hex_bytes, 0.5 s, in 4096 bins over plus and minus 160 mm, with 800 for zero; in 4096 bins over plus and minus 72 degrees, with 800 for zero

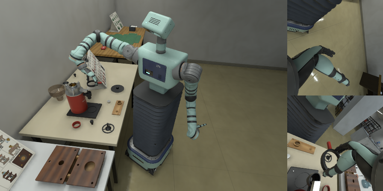R -336 622 915, 1 100 0, 85 -1 -52, 68, tips 12 -1 105, 18 79 106, 3 79 105. L 550 981 867, 89 -7 46, 22 -82 -54, 81, tips 13 10 103, 18 -89 104, 3 -90 105. Base. Camera 1633, 3 62 79, 100 -5 0

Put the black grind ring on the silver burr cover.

57F2D37987FC7FC9B35848008008008008008008008008007FF8027FD800800800000800800800800800800800800800800800800
